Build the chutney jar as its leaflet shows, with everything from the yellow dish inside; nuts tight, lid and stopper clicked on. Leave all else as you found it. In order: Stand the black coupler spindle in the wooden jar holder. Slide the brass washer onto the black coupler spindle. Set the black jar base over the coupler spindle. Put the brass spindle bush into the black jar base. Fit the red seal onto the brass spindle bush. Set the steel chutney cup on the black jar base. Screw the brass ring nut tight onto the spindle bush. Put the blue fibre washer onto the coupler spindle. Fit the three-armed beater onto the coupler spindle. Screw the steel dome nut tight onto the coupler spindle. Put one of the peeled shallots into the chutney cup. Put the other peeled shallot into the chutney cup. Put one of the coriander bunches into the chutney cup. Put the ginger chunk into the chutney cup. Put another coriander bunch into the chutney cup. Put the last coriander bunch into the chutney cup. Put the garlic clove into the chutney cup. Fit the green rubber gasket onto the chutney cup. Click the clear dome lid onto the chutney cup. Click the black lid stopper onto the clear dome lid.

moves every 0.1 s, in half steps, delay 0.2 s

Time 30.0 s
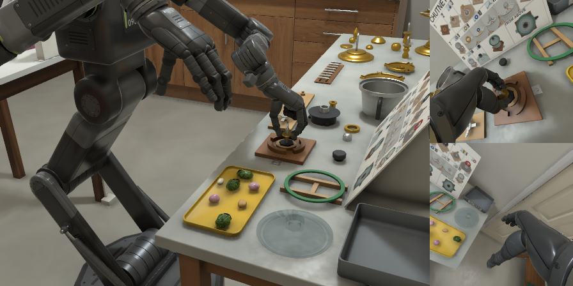C527 R488566423500600500590500457096t515488623i521606624m504606625r487607622l472604602e397552423 L543634522500600500403500523021t515472624i524435625m506436624r490457556l478458551e526592607

hold
hold
hold
Lt500496499i499502499m500502499
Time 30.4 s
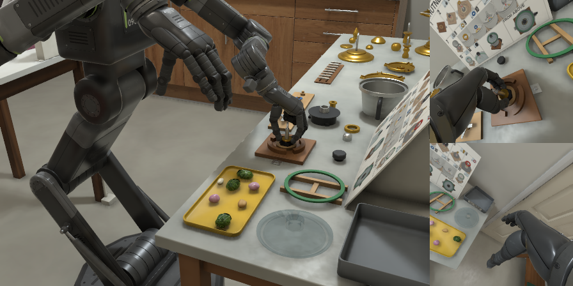C527 R488566423500600500590500457096t515488623i521606624m504606625r487607622l472604602e397552423 L543636522500600500403500523021t515472624i524435625m506436624r490457556l478458551e526592608

Lt500501500i500501500m500501500
Li500499500m500499500
Lt500501500i500498500m500498500
Lt500502500i500497500m500497500
Lt500503500i500497500m500497500
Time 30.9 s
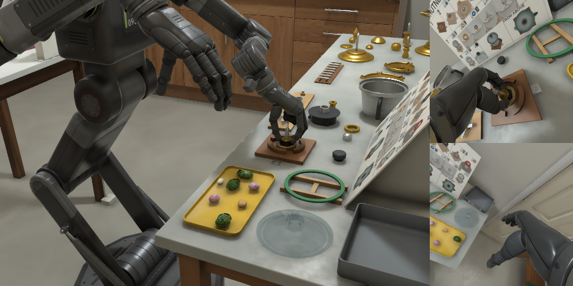C527 R488566423500600500590500457096t515488623i521606624m504606625r487607622l472604602e397552423 L543636522500600500403500523024t515473624i524434625m506435625r490457556l478458551e526592608

Lt500503500r500500501l500500501
Li500498500m500498500r500501502l500501504
Lm500498500r500502506l500501503
Lr500501504l501502505
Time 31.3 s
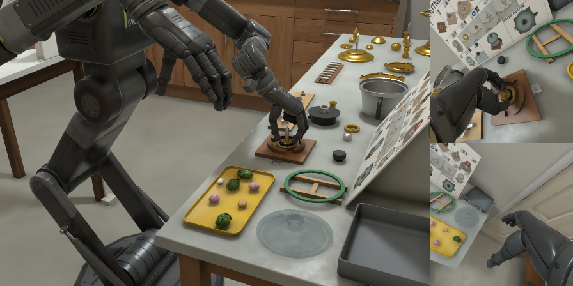C527 R488566423500600499590500457096t515488623i521606624m504606625r487607622l472604602e397552423 L543636522500600500403500523029t515476624i524431625m506432625r490457557l478458551e526592608

Lm500499501l500501503
Lr500500502l500500503
Lr500500502l500500502
hold
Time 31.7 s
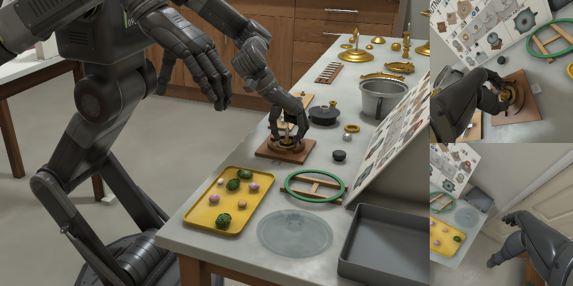C527 R488566423500600499590500457096t515488623i521606624m504606625r487607622l472604602e397552423 L543636522500600500403500523031t515476624i524430625m506430626r490459562l478460557e526592608

Lr500500502l501500501
L500496500t500503500i500497501m500497500r500500502l501500501
L500484500t500508500i500491501m500492500
L500466503t500514500i500486500m500486500r500500502
L501442504t500516500i500484500m500484500r500501501l500501501e518476496
L504426507500502500500r500501501
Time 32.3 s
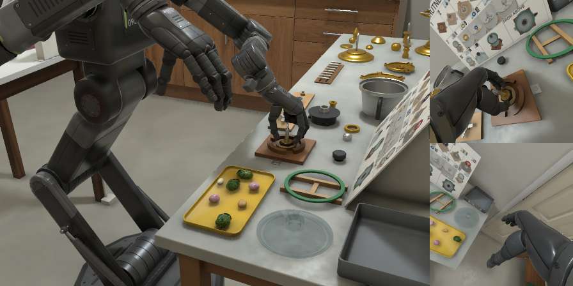C527 R488566423500600500590500457096t515488623i521606624m504606625r487607622l472604602e397552423 L543634522500600500403500523041t515481624i524425626m506425626r490459565l479460559e527592607

L523432528500506500500
L540452554501510501500
L555472578501514501500
L564480589500516500500e501456606
